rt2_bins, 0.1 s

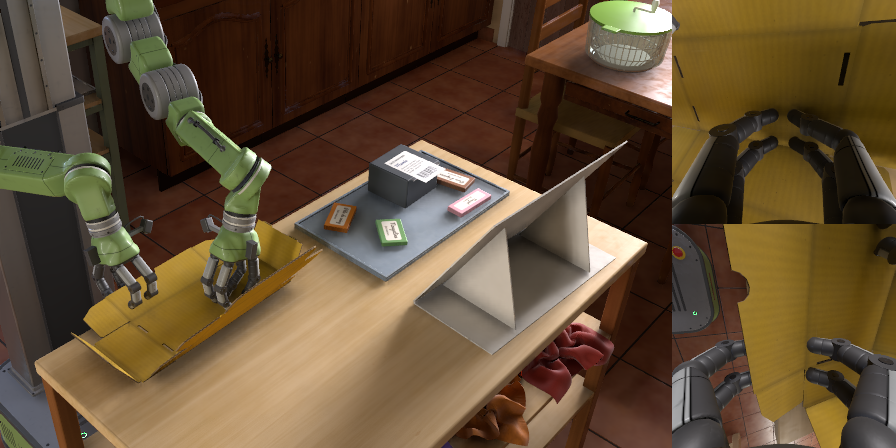R 414 -94 13, 33 1 -94, 94 4 33, 47, tips 18 -32 132, 18 31 131, -18 31 131, -18 -32 131. L 541 35 20, 6 -27 -96, -2 96 -27, 9, tips 19 11 145, 18 -14 146, -18 -14 147, -18 14 147. Base. Camera 1498 -717 1068, -55 60 -59, 73 69 3

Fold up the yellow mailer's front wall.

0 132 128 135 128 134 128 162 128 128 128 128 128 128 128 128 128 128 128 128 129 128 128 128 128 128 225 128 128 128 128 128 128 128 128 128 128 128 128 128 128 128
